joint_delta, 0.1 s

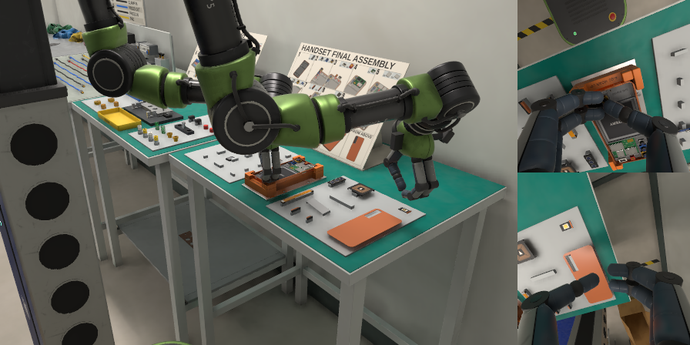R joints 26 7 92 40 -103 87, 483 -338 93, 0 0 -100, -26 -97 0, 10, tips 0 -14 129, 12 13 131, -12 13 131. L joints -47 4 84 -38 -102 -72, 391 -12 31, 0 0 -100, 43 90 0, 0, tips 0 8 130, 12 -9 131, -12 -6 130. Torso joints 735. Base. Camera -229 -817 527, 54 73 -43, 80 -60 -2

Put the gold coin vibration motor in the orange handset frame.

R500500500500500500499t500500500i500499500m500499500 L500500500500500500501t500502500i500498500m500498500 B500500500
